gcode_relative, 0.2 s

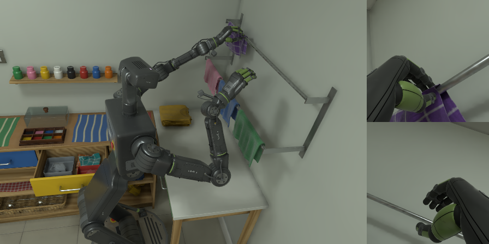R 499 -138 861, 97 23 -9, 9 2 100, 35, tips 15 22 124, 21 72 125, 4 72 125, -12 72 122, -28 75 110. L 709 251 891, 98 -16 -13, -13 2 -99, 3, tips 14 -38 124, 21 -56 126, 4 -56 125, -13 -54 122, -28 -52 109. Base. Camera -199 -962 1383, 36 71 -60, 92 -39 10

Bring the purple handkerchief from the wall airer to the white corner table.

T1 G91 G1 X0.0 Y0.0 Z0.0 A0.0 B0.0 C0.0 S35.6
T2 G91 G1 X0.0 Y0.0 Z0.0 A0.0 B0.0 C0.0 S0.1
